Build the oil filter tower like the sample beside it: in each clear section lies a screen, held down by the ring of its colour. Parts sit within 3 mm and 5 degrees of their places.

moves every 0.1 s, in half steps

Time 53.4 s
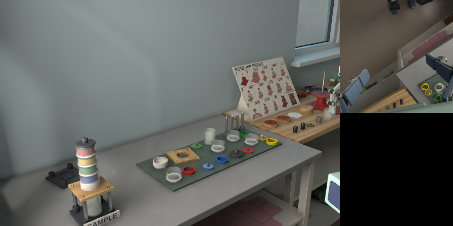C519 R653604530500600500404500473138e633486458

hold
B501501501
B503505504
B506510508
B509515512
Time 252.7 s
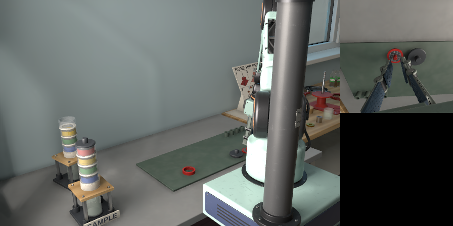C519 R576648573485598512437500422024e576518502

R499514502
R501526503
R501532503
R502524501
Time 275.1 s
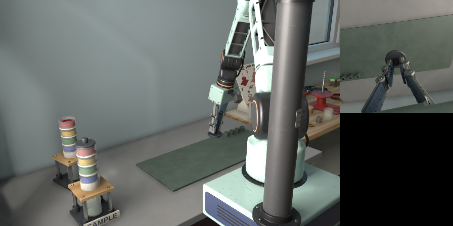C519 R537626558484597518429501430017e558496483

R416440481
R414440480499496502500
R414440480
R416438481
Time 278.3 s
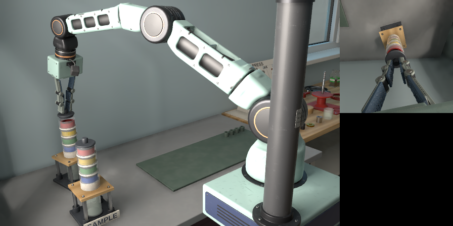C519 R406591527481597515437500423017e495520471

R502508501
R500516500498500499500
R500518500
R500516500
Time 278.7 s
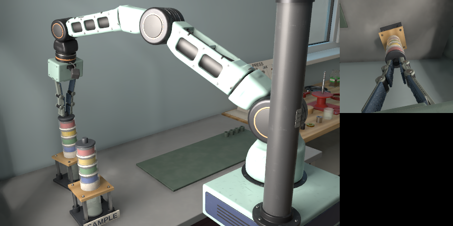C519 R406595527481597515437499423017e494521472

R502512501
R502508501
R500504500
hold
hold
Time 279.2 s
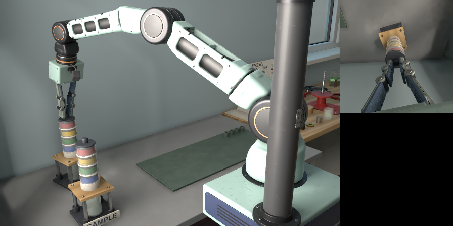C519 R406596527481597514437499423017e495521472

R500504500500500500511
hold
hold
hold
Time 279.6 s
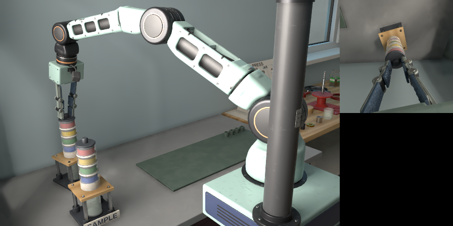C519 R406596527481597514437499423028e495521472

R501488498500500500504
R502472496
R506452492500500500519
R511436485
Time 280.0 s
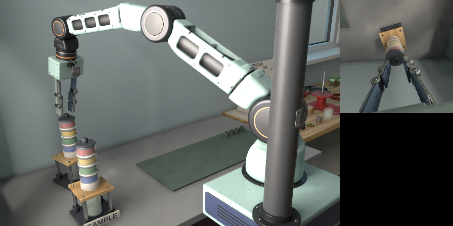C519 R407591526481597514437499423038e496519471

R513434482500500500523
R512448484
R507470490
R502488496
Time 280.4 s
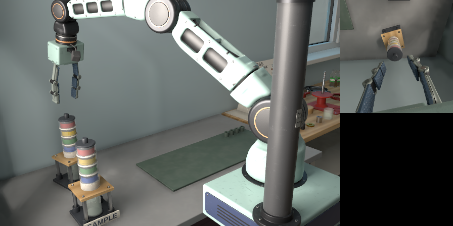C519 R409579523481597514437499423061e498514468

hold
hold
hold
hold
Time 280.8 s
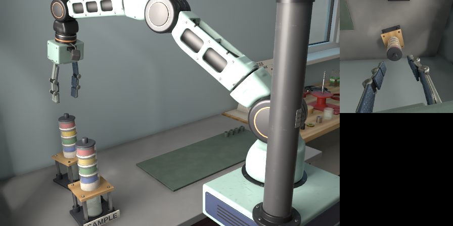C519 R409579523481597514437499423061e498514468

hold
hold
hold
hold
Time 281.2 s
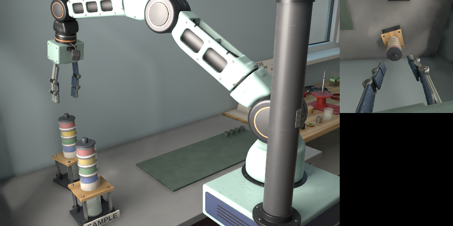C519 R409579523481597514437499423061e498514468

hold
hold
hold
hold
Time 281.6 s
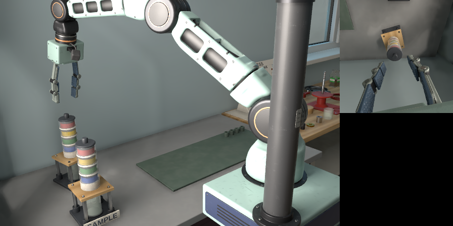C519 R409579523481597514437499423061e498514468

done
